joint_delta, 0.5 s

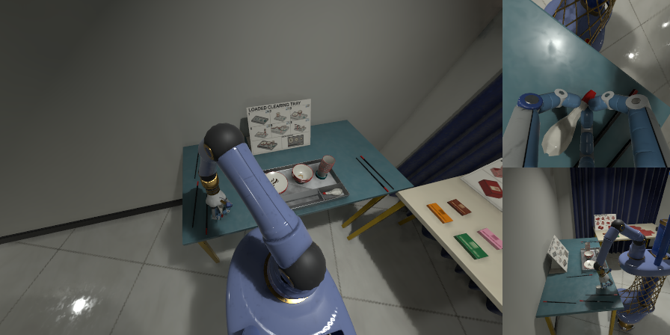R joints -26 51 2 104 8 45 -75, 373 203 813, -35 -5 -93, -11 99 -1, 12, tips 0 -17 133, 10 7 131, -10 7 132. Torso joints 583. Base. Camera 14 134 1602, 61 -14 -78, -23 -97 0

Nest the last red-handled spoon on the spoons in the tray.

R503482500506498513500488t500503498i499499499m501498499
